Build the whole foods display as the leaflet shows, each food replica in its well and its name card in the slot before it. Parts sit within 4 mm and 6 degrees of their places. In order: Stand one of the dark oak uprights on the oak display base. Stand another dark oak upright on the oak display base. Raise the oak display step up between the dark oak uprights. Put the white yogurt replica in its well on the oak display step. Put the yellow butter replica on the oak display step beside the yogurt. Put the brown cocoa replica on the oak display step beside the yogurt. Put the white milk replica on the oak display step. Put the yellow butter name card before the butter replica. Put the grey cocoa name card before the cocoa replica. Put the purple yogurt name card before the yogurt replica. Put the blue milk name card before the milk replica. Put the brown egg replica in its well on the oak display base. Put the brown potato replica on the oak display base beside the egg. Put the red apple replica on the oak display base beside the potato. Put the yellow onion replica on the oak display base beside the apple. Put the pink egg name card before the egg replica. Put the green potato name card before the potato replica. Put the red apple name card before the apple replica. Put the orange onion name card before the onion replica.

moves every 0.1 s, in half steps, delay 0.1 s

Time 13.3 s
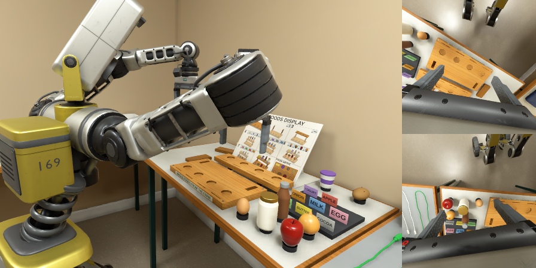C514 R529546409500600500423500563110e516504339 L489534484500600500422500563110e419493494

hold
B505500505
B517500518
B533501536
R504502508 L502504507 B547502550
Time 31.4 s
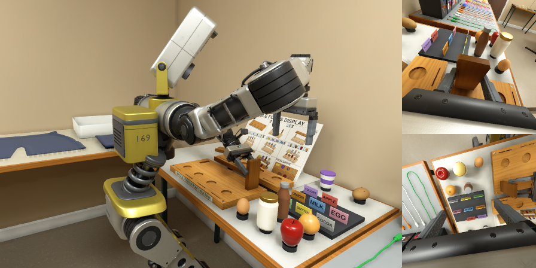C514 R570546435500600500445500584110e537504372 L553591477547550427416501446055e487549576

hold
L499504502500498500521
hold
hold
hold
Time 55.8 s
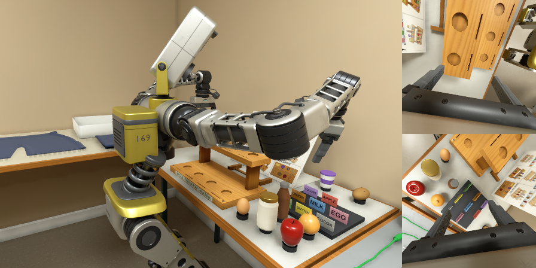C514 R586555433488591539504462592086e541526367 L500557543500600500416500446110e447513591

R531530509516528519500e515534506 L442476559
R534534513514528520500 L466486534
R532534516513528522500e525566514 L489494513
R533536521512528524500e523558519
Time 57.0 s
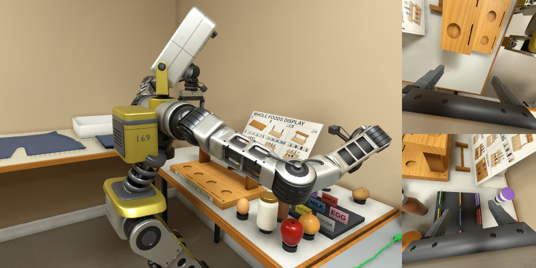C514 R606578450478571567574467559086e555557383 L488552555499600500416500446110e430518593

R534542568492526527500
R535538571489526524500
R537532572485526522500
R542524571480528518500
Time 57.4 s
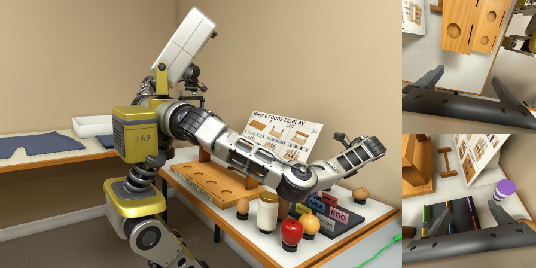C514 R613587464476569568588486545086e562563397 L488552555499600500416500446110e430518592

R544514570478528513500
R548504561478528507500
R552494554478530502500
R555484546478530496500
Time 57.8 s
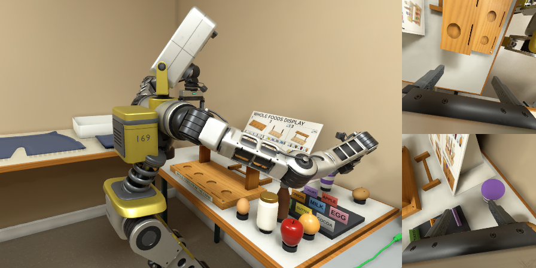C514 R622591479481577561596501527086e569560413 L488552555499600500416500446110e430518593

R555482542477528493500
R541504534483522494500
R525528531491514495500
R511530515495506496500
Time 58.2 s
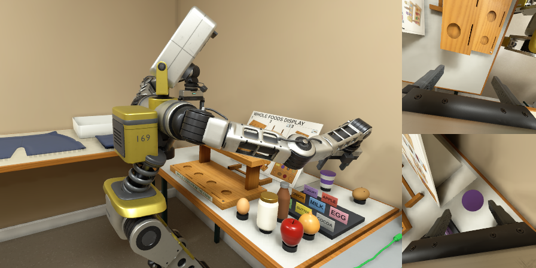C514 R633589488495586551600501508086e572553427 L488552555499600500416500446110e430518593

R504512506
L498500499
hold
hold
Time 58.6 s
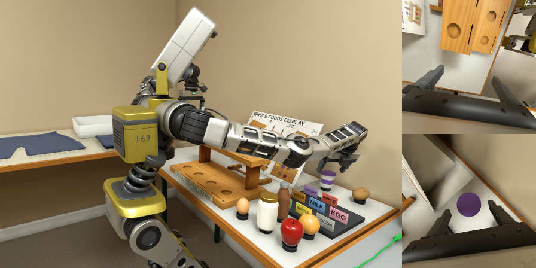C514 R634592490498587550600500505086e572553430 L488552555499600500416499446110e430518593

hold
hold
Re503490493
Re505480487
Re505476487
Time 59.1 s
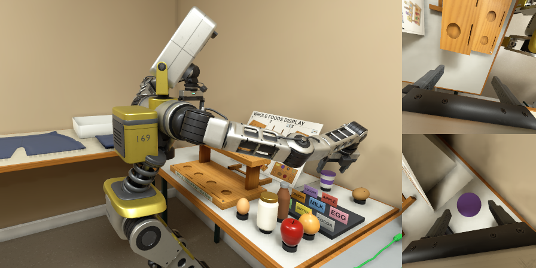C514 R634593490498587550600500505086e572553429 L488552555499600500416499446110e430518593

Re504476489
Re504478491
Re503478493
Re502478494
